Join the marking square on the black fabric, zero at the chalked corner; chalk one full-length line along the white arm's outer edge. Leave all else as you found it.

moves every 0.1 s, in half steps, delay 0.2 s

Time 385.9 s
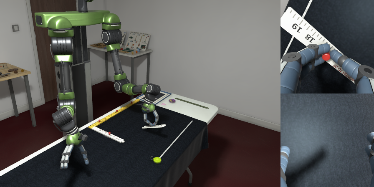C524 R429688468514579440448454428126t500425646i512574647m488574647e392663569 L528700581532591471406534504002t500512645i512496645m488490647e472662662

L397520427529488537500
L397520434533490533500
L406518443533494528500
R499498503 L418516453533496522500
L434518465522494514500
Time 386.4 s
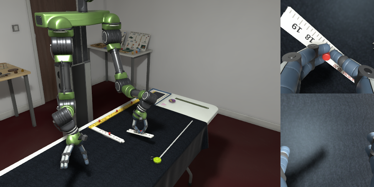C524 R429688468514579440448454428126t500425646i512574647m488574647e392663569 L505705565507600494400507497002t500512645i512496645m488490647e475654643

L451522477512492507500
L470518488
hold
hold
hold
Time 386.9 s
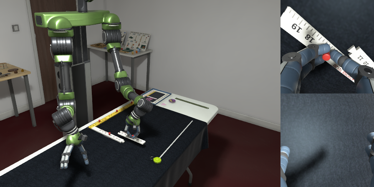C524 R429688468514579440448454428126t500425646i512574647m488574647e392663569 L496709559500600505400501494002t500512645i512496645m488490647e475650636

Li500499500
hold
hold
hold
L500498504
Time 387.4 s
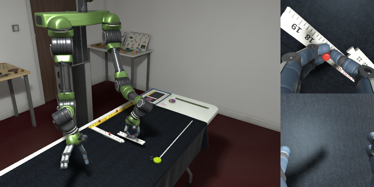C524 R429688468514579440448454428126t500425646i512574647m488574647e392663569 L495709559500600504400501494002t500512645i512496645m488490647e475650636

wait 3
L512506479501500502500
L523514456502500504500
L532522438502502504500
L532524438502502504500
L527520450
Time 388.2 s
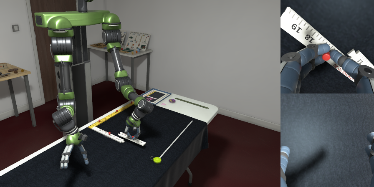C524 R429688468514579440448454428126t500425646i512574647m488574647e392663569 L497710556499600505400500494003t500512645i512496645m488490647e477647632

L519512466
L510506484
hold
hold
hold
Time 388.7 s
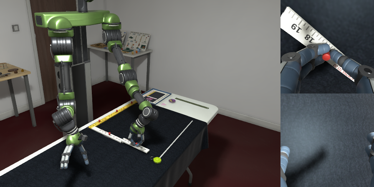C524 R429688468514579440448454428126t500425646i512574647m488574647e392663569 L502715546498600506400498495003t500512645i512496645m488490647e485626616

hold
hold
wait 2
L496496506
hold
hold
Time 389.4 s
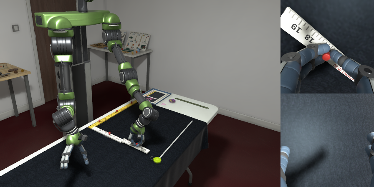C524 R429688468514579440448454428126t500425646i512574647m488574647e392663569 L502715546498600506400498495003t500512645i512496645m488490647e485626615

hold
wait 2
L499500503498500501500
L497502504
L497502504
L499502503
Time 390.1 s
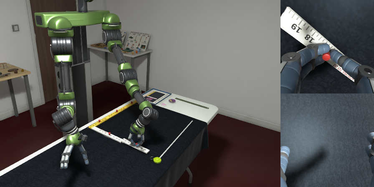C524 R429688468514579440448454428126t500425646i512574647m488574647e392663569 L502715546498600505400498495003t500512645i512496645m488490647e485627616

L502500504
L501498506
L500500509
L497500508
L496498506
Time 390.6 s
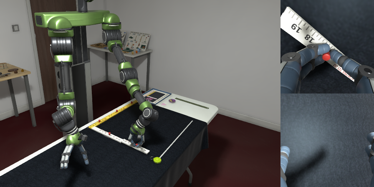C524 R429688468514579440448454428126t500425646i512574647m488574647e392663569 L502716546497600505400498495003t500512645i512496645m488490647e486626615

L495498504
L496498502
hold
L499498503
hold
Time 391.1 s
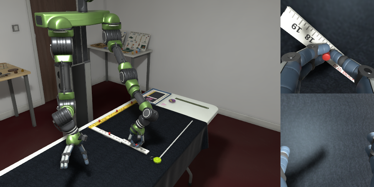C524 R429688468514579440448454428126t500425646i512574647m488574647e392663569 L502716546497600505400498495003t500512645i512496645m488490647e486626615

hold
hold
hold
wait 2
L499480507
L496462511
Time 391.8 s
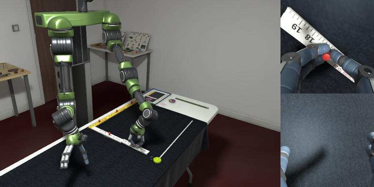C524 R429688468514579440448454428126t500425646i512574647m488574647e392663569 L502717546497600505400498495003t500512645i512495645m488490647e486624614

L490448525
L481444540
L474456557
L472474567
L472488562
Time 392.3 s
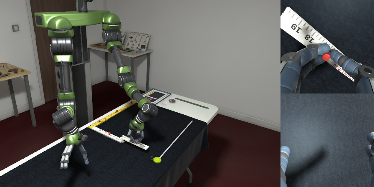C524 R429688468514579440448454428126t500425646i512574647m488574647e392663569 L500708550498600505400498495003t500512645i512495645m488490647e480640626

L477496553
L485498534
hold
L497498508
hold
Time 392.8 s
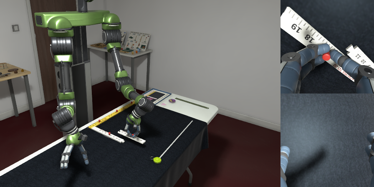C524 R429688468514579440448454428126t500425646i512574647m488574647e392663569 L496707559498600505400498495003t500512645i512495645m488490647e476649635

hold
hold
hold
hold
L500500500
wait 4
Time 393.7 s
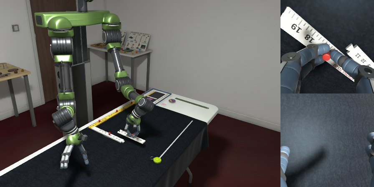C524 R429688468514579440448454428126t500425646i512574647m488574647e392663569 L496707559497600505400498495003t500512645i512495645m488490647e476649635

L510508480
L521520457
L531528439
L532532436
L524528449500500500500
L517522465
